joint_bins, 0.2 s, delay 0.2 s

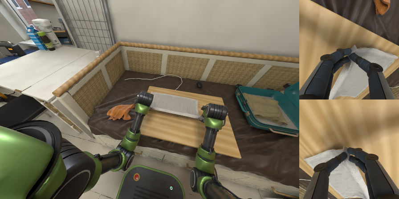R joints 1 12 124 -11 -90 -164, 558 -248 102, 13 2 -99, -93 34 -12, 0, tips 0 -13 145, 12 4 146, -12 4 147. L joints -14 13 122 -20 -92 -155, 558 145 103, 13 -3 -99, 94 31 12, 0, tips 0 9 144, 12 -3 146, -12 -3 146. Torso joints 237. Base. Head 14 48. Camera 109 19 719, 65 16 -74, 24 -97 0

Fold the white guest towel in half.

127 134 122 126 130 128 0 128 128 128 128 128 128 128 128 128 129 133 123 128 131 127 0 128 128 128 128 128 128 128 128 128 128 128 128 128 128 128
